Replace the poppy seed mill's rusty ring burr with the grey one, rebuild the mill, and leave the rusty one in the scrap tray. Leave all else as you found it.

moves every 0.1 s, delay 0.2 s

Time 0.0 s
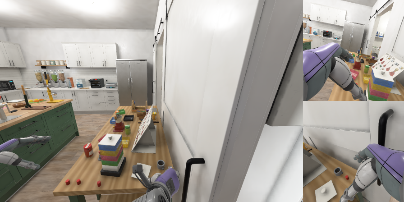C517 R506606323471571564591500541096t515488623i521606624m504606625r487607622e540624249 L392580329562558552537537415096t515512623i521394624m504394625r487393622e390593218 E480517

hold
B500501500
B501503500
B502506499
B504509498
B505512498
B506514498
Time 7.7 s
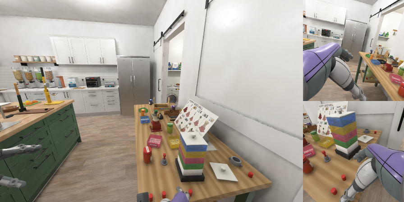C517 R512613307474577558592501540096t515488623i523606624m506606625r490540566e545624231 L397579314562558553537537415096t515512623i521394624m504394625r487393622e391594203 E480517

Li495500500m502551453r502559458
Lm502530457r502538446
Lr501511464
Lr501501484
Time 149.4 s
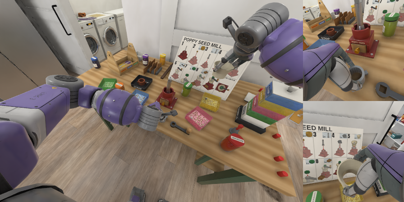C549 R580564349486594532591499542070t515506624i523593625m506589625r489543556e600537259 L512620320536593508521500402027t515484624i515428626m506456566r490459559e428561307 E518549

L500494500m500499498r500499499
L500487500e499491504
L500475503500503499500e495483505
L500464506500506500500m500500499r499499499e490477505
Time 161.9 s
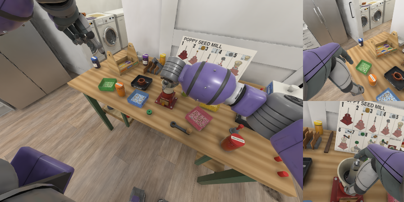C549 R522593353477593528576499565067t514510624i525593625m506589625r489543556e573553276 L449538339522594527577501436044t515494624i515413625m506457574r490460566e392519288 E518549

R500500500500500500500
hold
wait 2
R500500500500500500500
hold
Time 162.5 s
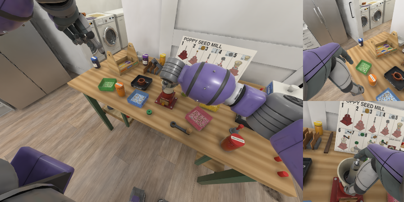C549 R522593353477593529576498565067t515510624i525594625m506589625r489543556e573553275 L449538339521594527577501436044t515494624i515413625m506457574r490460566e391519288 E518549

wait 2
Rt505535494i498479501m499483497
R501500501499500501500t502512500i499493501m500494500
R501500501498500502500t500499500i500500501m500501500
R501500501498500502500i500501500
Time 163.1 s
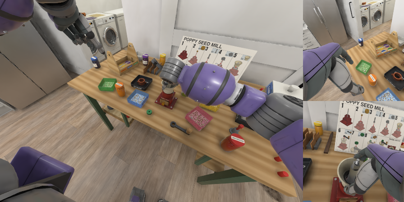C549 R522593353478593529576498565067t515510624i525594625m506589625r489543556e573553275 L449538339521594527577501436044t515494624i515413625m506457574r490460566e391519288 E518549

Rt501500500i500501500m500502500
Rt501500500i500501500m500502500
Rt501495500i500504500m500505500r500499502
Rt501487500i499506500m500510500r500499505
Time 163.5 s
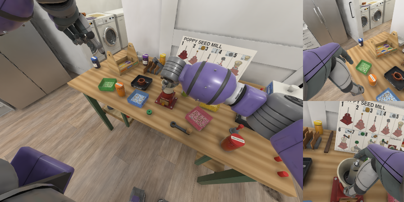C549 R522593353476593528576500565073t514506624i525597625m506590625r489543556e573553275 L449538339521594527577501436044t515494624i515413625m506457574r490460566e391519288 E518549

Rt501483499i499506500m500512500r501497506
Rt500489500i499505499m500507500r501498507
Rt500498501i500502500m500502500
Ri500499501m500499500r500500504
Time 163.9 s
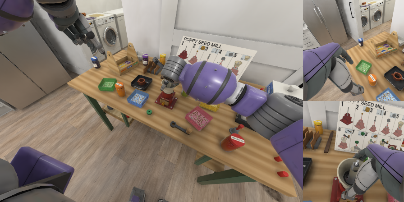C549 R523593353476593528576500565094t515493624i524604625m506600626r489541560e573553275 L449538339521594527577501436044t515494624i515413625m506457574r490460566e391519288 E518549

Ri500499500
Ri500498501
R500500500
R499496499
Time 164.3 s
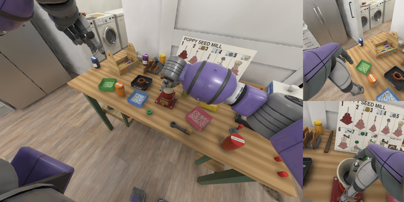C549 R523593354476593528576500565096t515492624i524604625m506602625r490540566e573553275 L449538339521594527577501436044t515494624i515413625m506457574r490460566e391519288 E518549

R500491499
R500485500
R500483500i500499500
R500484501
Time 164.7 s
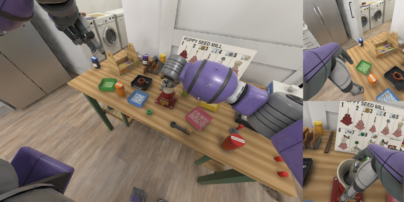C549 R522591353476593527576501565096t515492624i524603625m506602625r490540566e574552275 L449538339521594527577501436044t515494624i515413625m506457574r490460566e391519288 E518549

R500488500
R500495500
hold
hold
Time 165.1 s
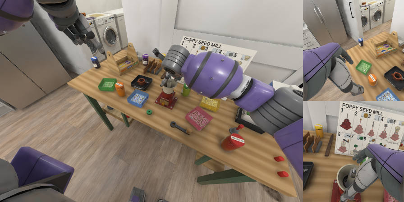C549 R523585353476593527576501565095t515492624i524602625m506602625r490540566e574549276 L449538339521594527577501436044t515494624i515413625m506457574r490460566e391519288 E518549

R502496497t500507500i500494500m500495500
R504494492501499500500t500512500i500488500m500489500
R509497481501498501500t500512500i500488500m500488500e520499490
R515503470501497501500t500503500i500495500m500494500
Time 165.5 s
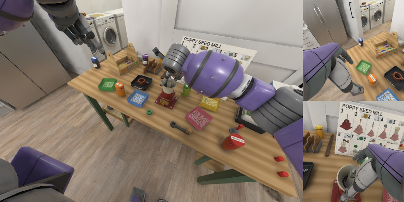C549 R523584353476593527576501565092t515493624i524600626m506601625r490540566e574549276 L449538339521594527577501436044t515494624i515413625m506457574r490460566e391519288 E518549

R516512462500495499500t500514500i500493500m500493499r500500499
R513521458497493496500t500504500i500498500m500498500r500500501
R507527458494492493500t500510500i500496500m500495500r500500499
R501531459491491491500t500497500i500501500m500499500r500500501e510506490
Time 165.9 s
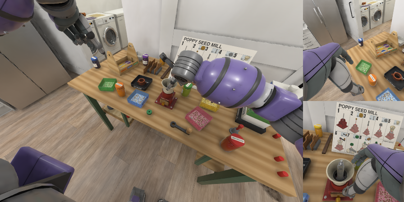C549 R528585341474593528573500569069t515505625i524588626m506589625r490540566e585551270 L449538339522594527577501436044t515494624i515413625m506457574r490460566e391519288 E518549

R496532462490492489500i500500499e501505498
R494532464489493488500i500501500e494507503
R493531467489494488500
R494528472490495489500
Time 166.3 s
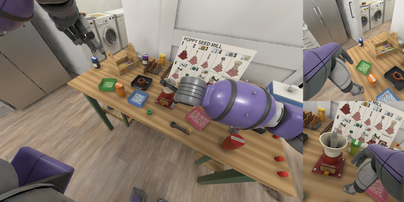C549 R529600321486598513563499578063t515509625i524586625m506586625r490540566e589555265 L449538339521594527577501436044t515494624i515413625m506457574r490460566e391519288 E518549

R496522482493497492500
R499516492496499495500
R500509497
hold
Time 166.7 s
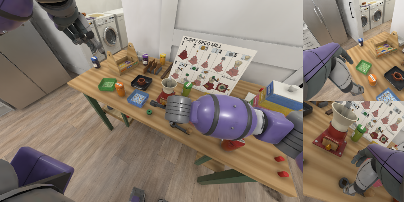C549 R527610311498600501558500581064t515508625i524587625m506586625r490540567e585558266 L449538339521594527577501436044t515494624i515413625m506457574r490460566e392519288 E518549

hold
hold
R500506500t500505500i500495500m500495500
R500512500500499500500
R500519499i500495500m500495500
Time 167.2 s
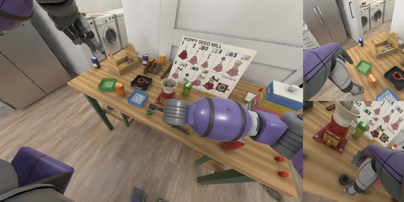C549 R527612310500600500558500582064t515508625i524587625m506586625r490540567e585560266 L449538339521594527577501436044t515494624i515413625m506457574r490460566e391519288 E518549

R500523499501499500500t500504500i500495500m500495500e499507496
R500521500t500504500i500495500m500495500
R499515500i500495500m500495500
R499508500t500504500i500495500m500495500
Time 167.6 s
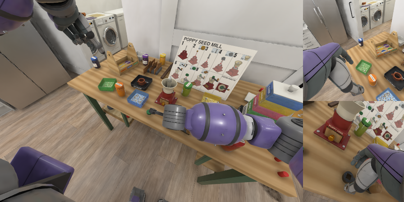C549 R527619310500600500557500582053t515513625i524581626m506580625r490540567e584563265 L449538339521594527577501436044t515494624i515413625m506457574r490460566e391519288 E518549

R500502500t500504500i500495500m500495500
Rt500504500i500495500m500496500
Rt500505500i500494500m500496500
Rt500505500i500494500m500496500
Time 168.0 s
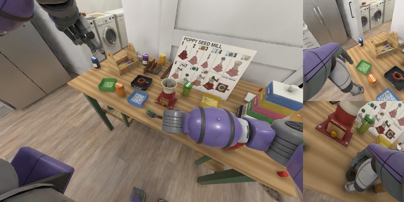C549 R527623310500600500557500582041t515518625i524573626m506573625r490540567e584564264 L449538339521594527577501436044t515494624i515413625m506457574r490460566e391519288 E518549

Rt500505500i500494500m500496500
Rt500505500i500494500m500496500
Rt500506500i500494500m500496500
Rt500506500i500494500m501496501
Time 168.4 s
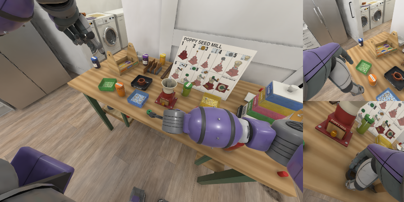C549 R527623310500600500557500582031t515522625i524567626m506569625r490540567e584564264 L449538339521594527577501436044t515494624i515413625m506457574r490460566e391519288 E518549

Rt500501499i500499499m501495500
Rt500510498i499495499m500497499r500500499
Rt502524493i498489496m499492496r500500497
Rt503535488i497484495m499488494
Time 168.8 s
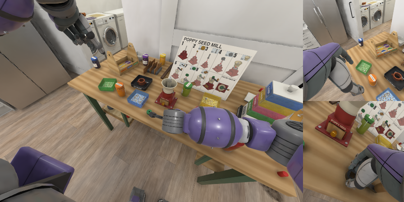C549 R527623310500600500557500582026t515523625i524563626m507565626r490540567e584564264 L449538339521594527577501436044t515494624i515413625m506457574r490460566e391519288 E518549

Rt502528491i498486495m500490495r500500497
Rm500489495r500500497
Rr500500497
R500499500t503528490i497485495m499488495r500500497
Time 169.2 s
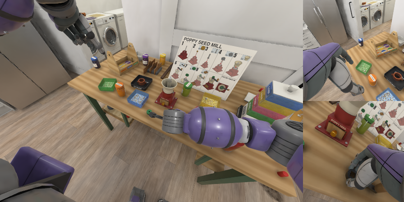C549 R527623310500600500557500582023t515526625i524563626m506565625r490540563e584564264 L449538339521594527577501436044t515494624i515413625m506457574r490460566e391519288 E518549

R500494500t503529490r500500497
R500486501i497485494
R499474507t503530489i497484494m500487494r500501497
R499463516500499500500e499479511
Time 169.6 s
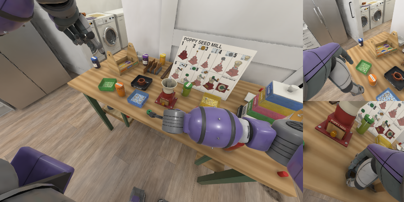C549 R527622310500600500557500582023t515526625i524563626m506565625r490540559e584563265 L449538339521594527577501436044t515494624i515413625m506457574r490460566e391519288 E518549

R498458525499497499500t504531489m500486494e497473515
R498456531499497499500t504534486i496482493m499485493r500501499e493472515
R497457534499497499500t505535486i496481493m499484493e491473515
R498456536499496498500r500502499
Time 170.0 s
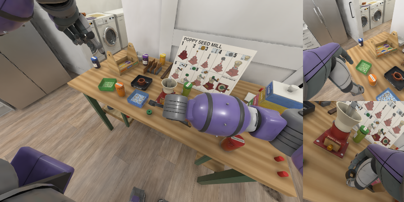C549 R527608316500600500555500583023t515526625i525563626m506565625r490541557e584556268 L449538339521594527577501436044t515494624i515413625m506457574r490460566e391519288 E518549

R497460535499496498500
R497458536500496499500
R496461538500496499500
R494466539500497499500
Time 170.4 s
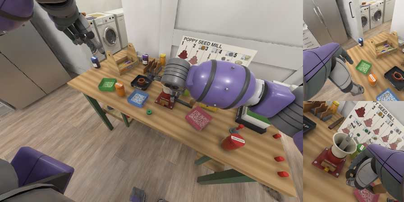C549 R526588333503600498550500586023t516526624i524563626m505564625r490543556e578542276 L449538339521594527577501436044t515494624i515413625m506457574r490460566e391519288 E518549

R493473539500498499500e474478512
R494482534500498499500
R496492524
R498502512
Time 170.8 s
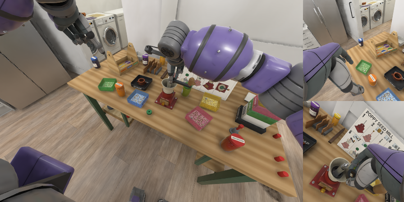C549 R524576347504600497547500588023t516526624i524563626m505564625r490543556e570536280 L449538339521594527577501436044t515494624i515413625m506457574r490460566e391519288 E518549

R500504504
R500502501
Rt503535486
hold
